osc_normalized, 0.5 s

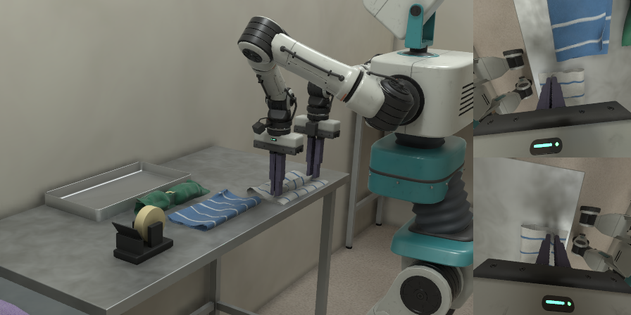R 382 -109 851, 0 3 -100, -100 2 0, 10. L 389 100 850, 0 -3 -100, 100 -2 0, 3. Base. Camera -444 1627 1446, 51 -81 -28, -84 -54 3

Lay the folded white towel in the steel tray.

[-0.073, 0.005, -0.009, 0.001, 0.104, 0.000, 0.59, -0.069, 0.000, -0.013, 0.001, 0.103, 0.000, 0.59, 0.000, 0.000, 0.000]
